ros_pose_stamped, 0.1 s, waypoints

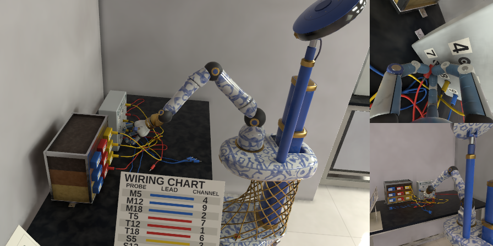R 736 -29 52, 79 -15 -59, 14 -90 41, 8, tips 0 -13 134, 8 5 131, -9 10 134. Base. Camera 710 1411 990, -17 -85 -50, -99 15 7
pose: {position: {x: 0.7364, y: -0.0294, z: 0.0519}, orientation: {x: 0.879, y: 0.156, z: 0.422, w: 0.158}}
gripper: {position: 0.0084}
thumb: {thumb_x: 0.0000, thumb_y: -0.0132, thumb_z: 0.1341}
index: {index_x: 0.0083, index_y: 0.0047, index_z: 0.1312}
middle: {middle_x: -0.0094, middle_y: 0.0101, middle_z: 0.1338}
base: {forward: 0.0000, left: 0.0000, turn_left: 0.000}

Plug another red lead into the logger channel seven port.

pose: {position: {x: 0.7281, y: -0.0269, z: 0.0515}, orientation: {x: 0.887, y: 0.157, z: 0.407, w: 0.153}}
gripper: {position: 0.0086}
thumb: {thumb_x: 0.0000, thumb_y: -0.0122, thumb_z: 0.1324}
index: {index_x: 0.0103, index_y: 0.0063, index_z: 0.1329}
middle: {middle_x: -0.0094, middle_y: 0.0068, middle_z: 0.1325}
base: {forward: -0.0003, left: 0.0000, turn_left: 0.000}
